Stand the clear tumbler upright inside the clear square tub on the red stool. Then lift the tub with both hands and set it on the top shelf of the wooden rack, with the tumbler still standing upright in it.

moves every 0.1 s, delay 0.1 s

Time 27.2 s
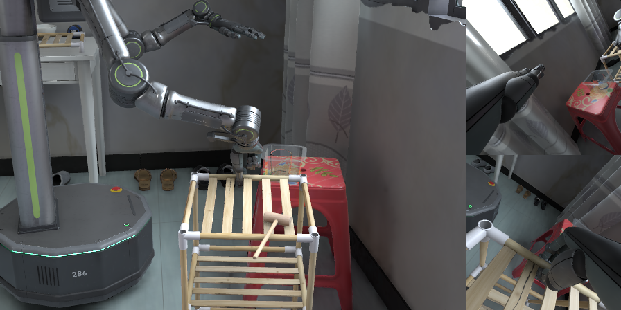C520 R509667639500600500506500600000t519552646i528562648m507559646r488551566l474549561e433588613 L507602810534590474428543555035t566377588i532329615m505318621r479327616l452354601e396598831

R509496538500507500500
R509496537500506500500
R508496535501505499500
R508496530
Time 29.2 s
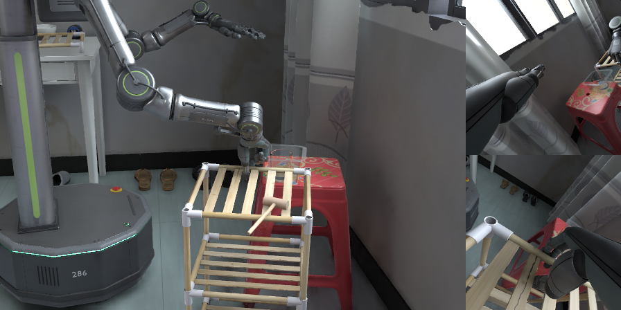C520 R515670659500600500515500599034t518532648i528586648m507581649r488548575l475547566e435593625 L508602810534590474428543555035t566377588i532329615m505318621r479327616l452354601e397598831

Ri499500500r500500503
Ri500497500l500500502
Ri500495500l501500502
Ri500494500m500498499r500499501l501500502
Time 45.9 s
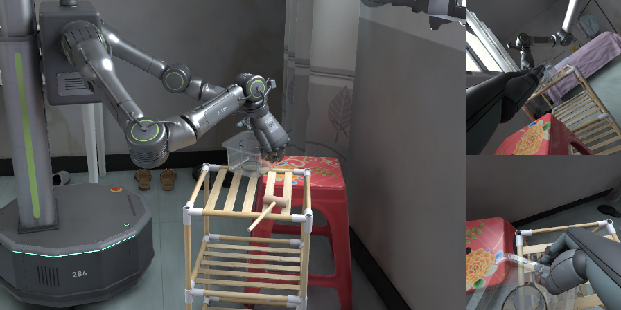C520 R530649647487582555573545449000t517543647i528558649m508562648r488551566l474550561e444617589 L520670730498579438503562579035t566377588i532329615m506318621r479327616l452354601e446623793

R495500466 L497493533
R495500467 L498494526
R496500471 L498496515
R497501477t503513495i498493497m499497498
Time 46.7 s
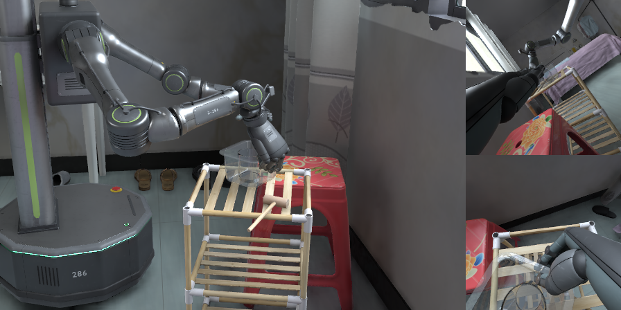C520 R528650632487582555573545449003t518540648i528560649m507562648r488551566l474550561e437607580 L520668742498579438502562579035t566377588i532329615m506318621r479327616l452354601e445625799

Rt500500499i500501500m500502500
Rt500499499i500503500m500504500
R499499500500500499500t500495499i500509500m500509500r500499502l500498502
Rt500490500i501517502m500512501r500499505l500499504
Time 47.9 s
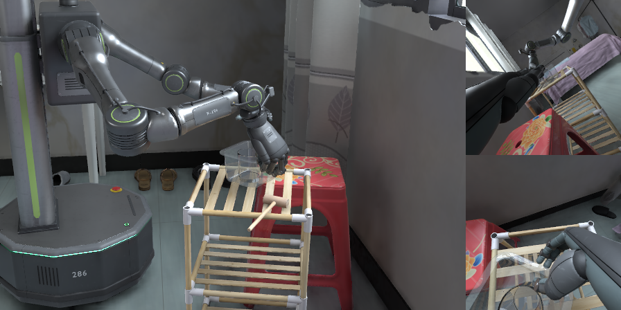C520 R529650632487582555574545449028t518531648i528577649m507577649r488548578l474547570e437607580 L520668742498579438502562579035t566377588i532329615m506318621r479327616l452354601e445626799

R502499497t500502500
R502499497t500503500
hold
hold
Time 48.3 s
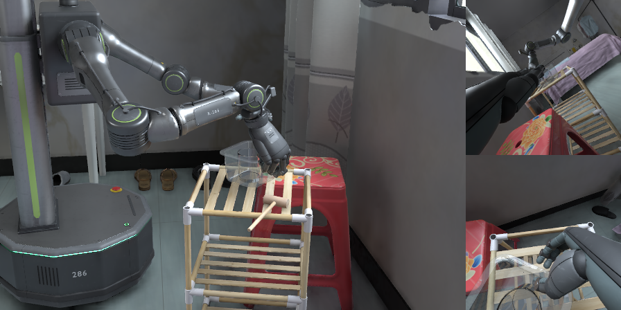C520 R530650631487582555574545450026t518533648i528577649m507577649r488548579l475547571e438607580 L520668742498579438502562579035t566377588i532329615m506318621r479327616l452354601e445626799

Rt500503499
Rt500504499
hold
Rt500504499
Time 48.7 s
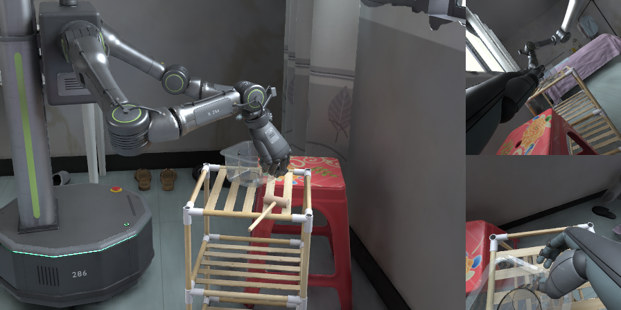C520 R530650631487582555574545449026t518533648i528577649m507577649r488548579l475547571e438607580 L520668742498579438502562579035t566377588i532329615m506318621r479327616l452354601e445625799

hold
R499494500t500504499
R498487498t500504499
R496475496t500499499i500504500m500504500
R493463493t500496500i500506500m500506500
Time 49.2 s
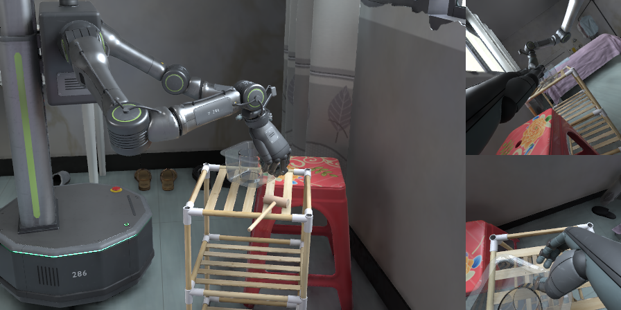C520 R530649630487582555573545449024t518535648i528577649m507577649r488548579l475547571e437605579 L520668742498579438502562579035t566377588i532329615m506318621r479327616l452354601e445625799

R489457486499503501500t500494500
R484458475497508503500
R482469467494514505500
R481484463492518507500
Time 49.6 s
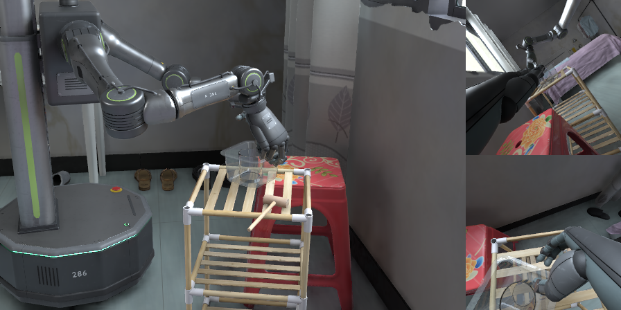C520 R526637625489583554570545445035t518530647i528583649m508582649r488548579l475547571e434587573 L520668742498579438502562579035t566377588i532329615m506318621r479327616l452354601e445625799

R482497463492520508500
R483505464491521508500
R483507464491521508500
R483507464490521508500
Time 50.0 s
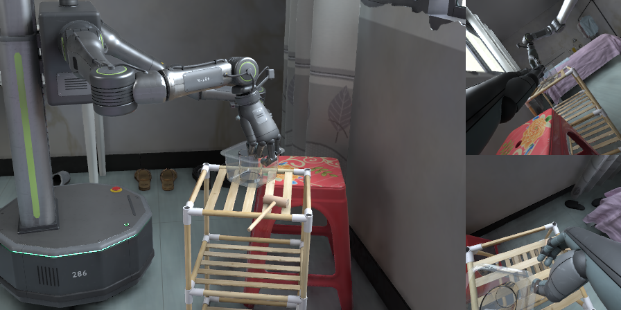C520 R521636613493587549552545427036t518529647i528583649m508583649r488548579l475547571e431579571 L520668742498579438502562579035t566377588i532329615m506318621r479327616l452354601e445625799

R483508464490521509500
R484508465491521509500
R484508465491521508500
R484508465491521508500
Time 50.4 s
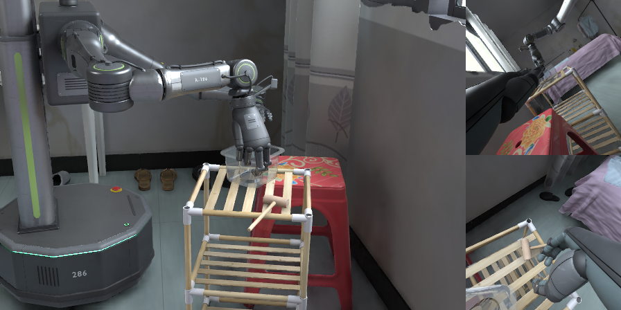C520 R516639601495591541529541413036t518529647i528583649m508583649r488548579l475547571e430579571 L520668742498579438502562579035t566377588i532329615m506318621r479327616l452354601e445625799

R484509465490521508500
R484511466490521509500
R484519469490521508500
R483531473491520508500
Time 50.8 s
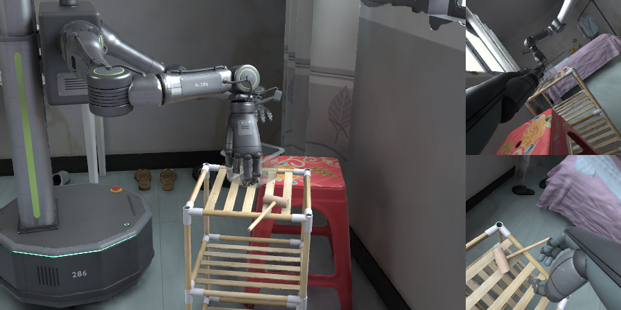C520 R512642589496594533504533406036t518529647i528583649m507583649r488548579l475547571e430584571 L520668742498579438503562579035t566377588i532329615m506318621r479327616l452354601e445625799

R484543482493516506500
R488551493
R492549503
R495541508
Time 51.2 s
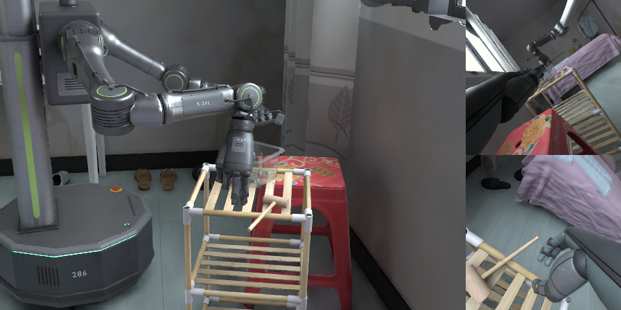C520 R507656583495596527487527405036t518529647i528583649m508583649r488548579l475547571e430599574 L520668742498579438502562579035t566377588i532329615m506318621r479327616l452354601e445626799

R496531508t500503500i500497500m500497500
R497524507t500504500i500495500m500495500
R498517506
Rt500503500i500495500m500495500
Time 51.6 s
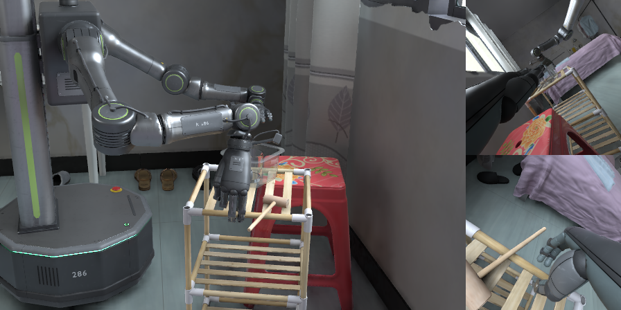C520 R506667585495596527486526404029t518532647i528579649m507579649r488548579l475547571e429608577 L520668742498579438502562579035t566377588i532329615m506318621r479327616l452354601e445625799

R499503502t500503500i500495500m500495500
Ri500495500
Rt500503500i500495500m500495500
Rt500503500i500495500m500495500
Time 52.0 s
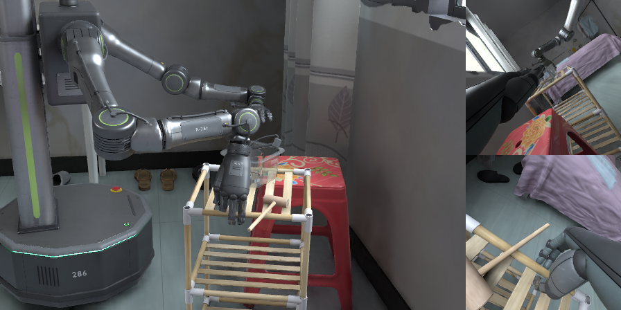C520 R506669586495596527486526404021t518535648i528573649m507574649r488548579l475547571e429609577 L520668742498579438502562579035t566377588i532329615m506318621r479327616l452354601e445625799

Rt500503500i500495500m500495500
Rt500503500i500495500m500495500
Rt500503500i500495500m500495500
Rt500501501i500494500m500500499
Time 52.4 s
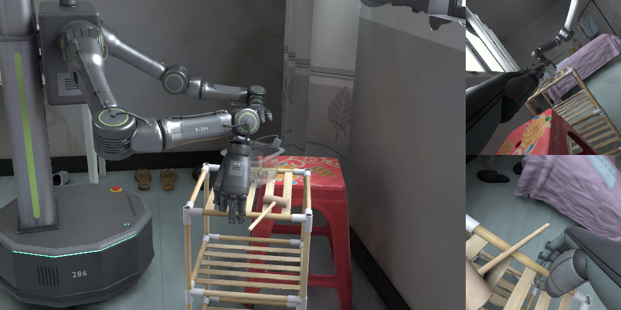C520 R506669586495596527486526404012t518538648i529568649m508569650r488548579l475547571e429609577 L520668742498579438502562579035t566377588i532329615m506318621r479327616l452354601e445625799

Rt500501500i499499499m500498499
Rt501513496i498494497m499493497r500500498l500500499
Rt503525491i497489495m499487495r500500496l500500497
Rt504532487i497484494m499484492
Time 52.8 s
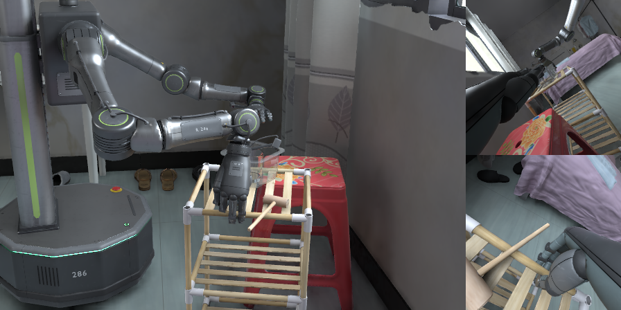C520 R506669586495596527486526404009t518540648i528566649m507567649r488548578l475547570e429609577 L520668742498579438502562579035t566377588i532329615m506318621r479327616l452354601e445625799

Ri497485494r500500496l501501497
Ri497484493m499484491r500500497l501501497
Rt502522490i496484493m498487493r500500497l501501497
Rt501518492i496484493m498489495r500500497l500500497
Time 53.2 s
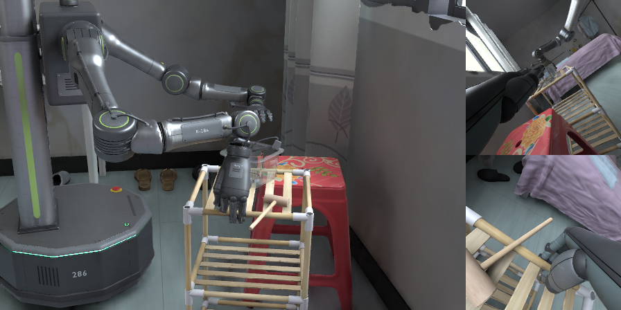C520 R506670586495596527486526404000t520551644i529562648m508560646r489548573l475548566e429609577 L520668742498579438502562579035t566377588i532329615m506318621r479327616l452354601e445626799

Rt501519492r500501497l500500497
R499493499t502520491r499501497
R499489496t501521491i495484494r499501497l500501498
R499486492499500500500
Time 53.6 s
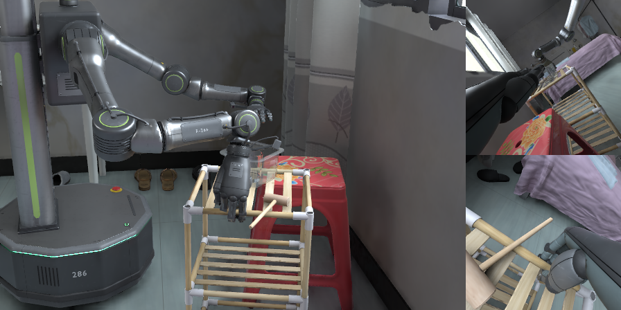C520 R506670586495596527486526404000t519550645i529561648m506558646r488549569l475548563e429609577 L520668742498579438502562579035t566377588i532329615m506318621r479327616l452354601e445626799

R499486487r500501498l500501498
R499488483t502523490i496483492m500491495r500502499l500501499
R500487475500499500500
R500489469500498500500
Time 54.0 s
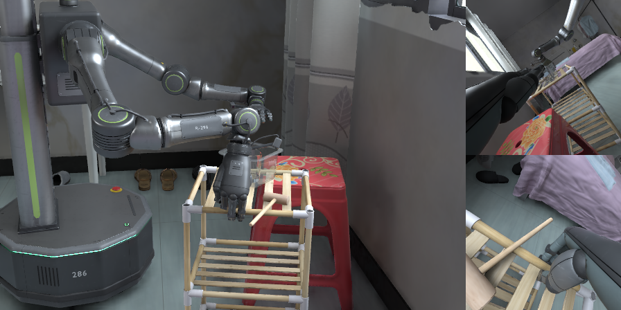C520 R506667583494596527486526404000t517549645i523561648m505558647r488550567l474549561e428605575 L520668742498579438502562579035t566377588i532329615m506318621r479327616l452354601e445626799

R500490464500497499500i501482492r500501499
R500493461499496499500t503523490m501490494
R500494460499495499500
R500495459499495500500
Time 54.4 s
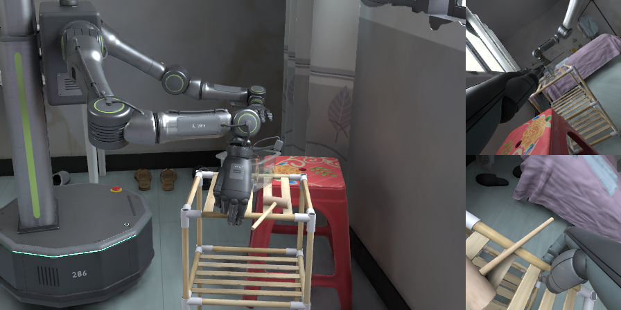C520 R507666571494596527489526404000t516549645i521561648m506558647r488551567l474550561e426599573 L520668741498579438502562579035t566377588i532329615m506318621r479327616l452354601e445626799

R500495459499495500500t502523490
R500495459499495500500
R501494460499494499500t501523490i502482492
R500494460499494499500
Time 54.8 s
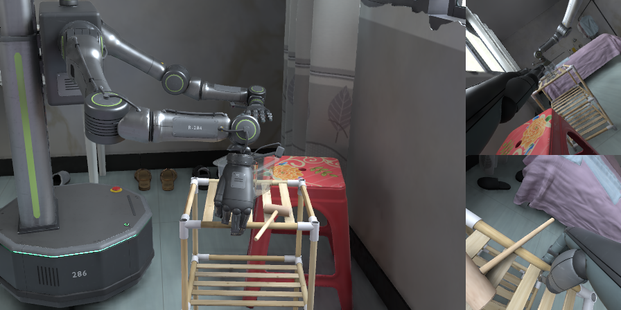C520 R507666558492596526495526404000t516549645i521561648m507558647r488551567l474550561e426596572 L520668742498579438502562579035t566377588i532329615m506318621r479327616l452354601e445626799

R500494460499494499500
R500494460499495499500t499524490i493490496
R500494460499495499500t499525489m499491495
R500495461499496499500i493488495m499490495
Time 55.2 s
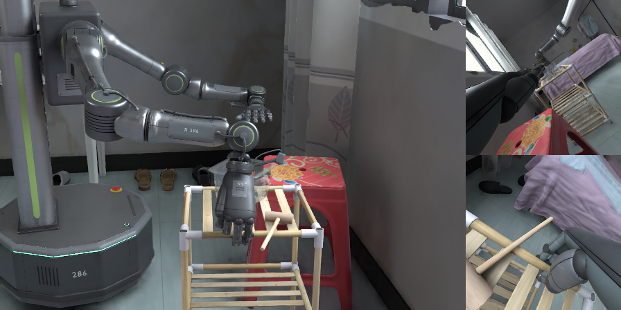C520 R507666545490596526501526403000t517549646i530560648m507557646r488551567l474550561e427595572 L520668742498579438502562579035t566377588i532329615m506318621r479327616l452354601e445626799

R500495465499497499500i495484493
R500497470499498499500t500523490
R500499476m500490494
R500501481
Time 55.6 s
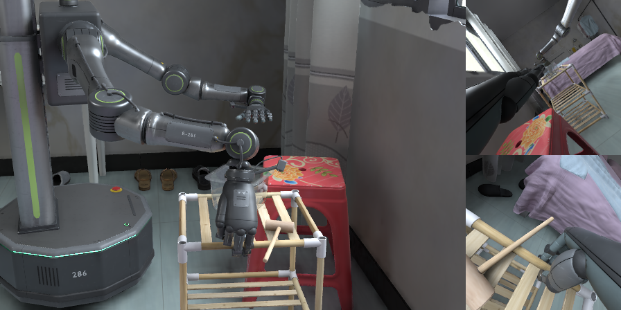C520 R508667534490596526504526404000t517549646i529560649m506556647r488551567l474550561e430596573 L520668742498579438502562579035t566377588i532329615m506318621r479327616l452354601e445626799

R500502485
R500505488t501517493i496489495m502492495
R499503492t500505498i499497499m501498499
R499501496t500499500i500501500m500501500
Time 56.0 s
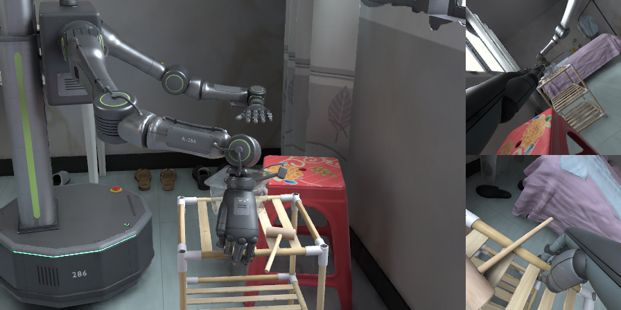C520 R508669529490596525504526403000t517549646i528560649m506556647r488551567l474550561e432598575 L520668742498579438502562579035t566377588i532329615m506318621r479327616l452354601e445626799

hold
Rt499499500m499501500
Rt499499500i500499499
Rt499496500i500501499m500502499
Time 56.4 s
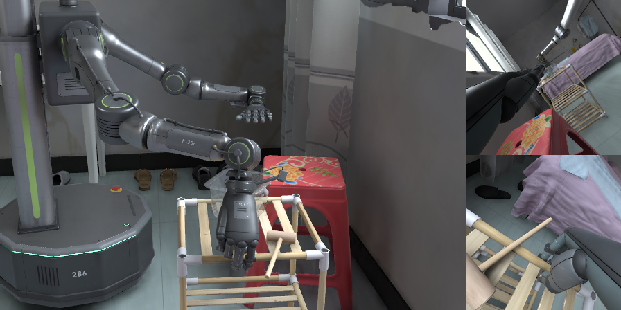C520 R508670528490596525504525403000t517548646i529563649m504559648r488551567l474550561e432598575 L520668742498579438502562579035t566377588i532329615m506318621r479327616l452354601e445626799

Rt500491501i500510500m500511500r500499502l500499502
Rt501487501i500514499m502517500r500497507l500499504
Rt501485502i498517499m503520500r500499506l500498504
Rt501487501i498516498m503520499r500499503l501498506
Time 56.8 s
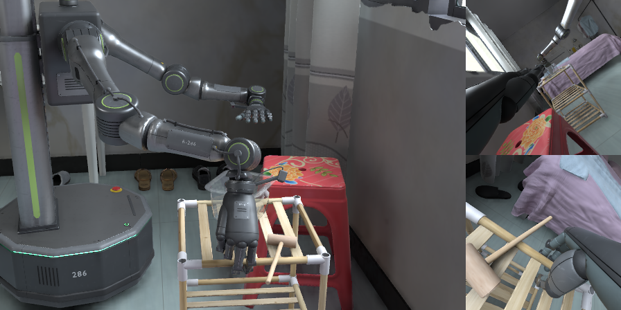C520 R508670528490596525504526403026t517535647i530580649m505578649r488549572l474548564e432599575 L520668742498579438502562579035t566377588i532329615m506318621r479327616l452354601e445626799

Rt501492501i497511499m504514499r500500502l501499504
Rt500497500m504509499r500500502l500501503
Rt500501500i500497501m503502499r500500502l500500502
Ri501493501m499494501r500500502l500500502
